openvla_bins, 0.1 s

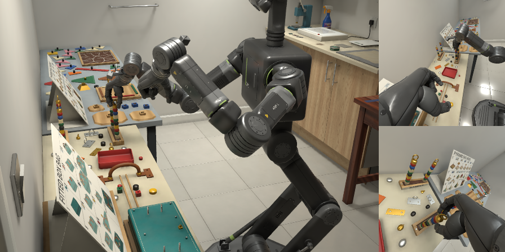R -318 -93 1780, -1 91 41, -77 -27 58, 27, tips 15 27 124, 24 68 125, 6 69 125, -10 42 59, -22 41 53. L -91 -89 1311, 22 71 67, 84 20 -50, 29, tips 15 -16 124, 15 -78 125, 6 -44 74, -10 -41 66, -22 -39 59. Base. Camera 826, 1 -91 -41

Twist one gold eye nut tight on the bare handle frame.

128 128 128 129 95 113 75 128 127 128 128 128 128 128 128 128 128 128 128 128 128 128 128 128 128 128 128 128 78 128 128 128 128 128 128 128 128 128 128 128 128 128 128 128 128 128 128
